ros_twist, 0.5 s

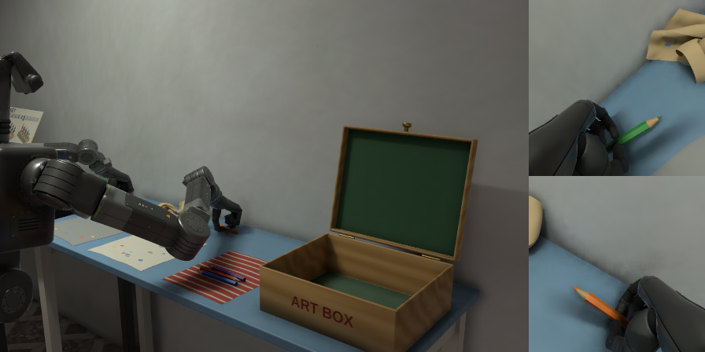R 637 -283 -4, 1 -1 -100, 95 -33 1, 2, tips 17 34 106, 18 58 107, 7 44 66, -10 41 59, -21 40 53. L 635 182 35, 0 0 -100, -97 26 -1, 2, tips 18 -34 107, 19 -56 108, 6 -44 64, -10 -42 57, -22 -41 52. Base. Camera -765 -1268 615, 83 50 -25, 51 -86 -1

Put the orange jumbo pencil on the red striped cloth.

right_twist: {linear: {x: 0.001, y: 0.000, z: 0.020}, angular: {x: 0.00, y: 0.00, z: 0.00}}
right_gripper: {position: 0.000}
right_thumb: {thumb_x: 0.000, thumb_y: 0.000, thumb_z: 0.000}
right_index: {index_x: 0.000, index_y: 0.000, index_z: 0.000}
right_middle: {middle_x: 0.000, middle_y: 0.001, middle_z: -0.002}
right_ring: {ring_x: -0.002, ring_y: 0.003, ring_z: -0.002}
right_little: {little_x: 0.000, little_y: 0.000, little_z: 0.000}
left_twist: {linear: {x: 0.000, y: 0.000, z: 0.000}, angular: {x: 0.00, y: 0.00, z: 0.00}}
left_gripper: {position: 0.000}
left_thumb: {thumb_x: 0.000, thumb_y: 0.000, thumb_z: 0.000}
left_index: {index_x: 0.000, index_y: 0.000, index_z: 0.000}
left_middle: {middle_x: 0.000, middle_y: 0.000, middle_z: 0.000}
left_ring: {ring_x: 0.000, ring_y: 0.000, ring_z: 0.000}
left_little: {little_x: 0.000, little_y: 0.000, little_z: 0.000}
cmd_vel: {linear: {x: 0.000, y: 0.000}, angular: {z: 0.000}}
